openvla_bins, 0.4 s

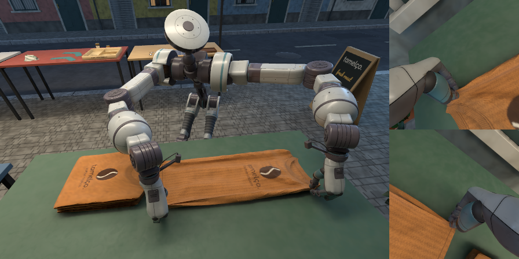R -119 299 702, -2 55 83, 13 83 -55, 0, tips 20 47 154, 30 59 154, 5 61 154. L 487 243 756, -2 55 83, -13 -83 55, 0, tips 20 -45 153, 28 -65 155, 6 -64 154. Base. Camera 690, -2 -80 -60

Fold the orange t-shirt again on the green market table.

128 130 124 128 128 128 75 125 85 140 129 166 136 127 155 132 128 129 124 128 128 128 78 125 170 139 129 90 136 127 104 131 128 128 128
